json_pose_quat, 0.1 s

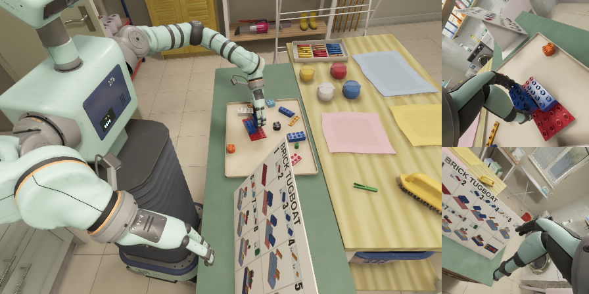R 429 -361 352, -1 0 -100, 100 0 -1, 81, tips 13 -10 103, 18 89 104, 3 90 105. L 473 279 61, 0 0 -100, -43 90 0, 59, tips 13 -7 105, 20 -79 106, 5 -78 105. Base. Camera 570 -483 748, -23 64 -74, 97 22 -11
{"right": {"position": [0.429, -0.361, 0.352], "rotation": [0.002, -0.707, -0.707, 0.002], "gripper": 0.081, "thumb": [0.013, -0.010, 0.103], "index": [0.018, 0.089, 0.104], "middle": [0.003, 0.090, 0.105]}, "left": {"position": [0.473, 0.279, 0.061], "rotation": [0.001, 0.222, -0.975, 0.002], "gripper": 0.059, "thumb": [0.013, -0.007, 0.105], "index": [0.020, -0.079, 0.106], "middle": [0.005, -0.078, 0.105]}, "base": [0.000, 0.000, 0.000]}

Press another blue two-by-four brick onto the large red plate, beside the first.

{"right": {"rotation": [0.003, -0.707, -0.707, 0.001]}, "left": {"position": [0.473, 0.280, 0.058], "rotation": [0.000, 0.222, -0.975, 0.000], "gripper": 0.045, "thumb": [0.011, -0.023, 0.104], "index": [0.020, -0.076, 0.107], "middle": [0.005, -0.065, 0.104]}}
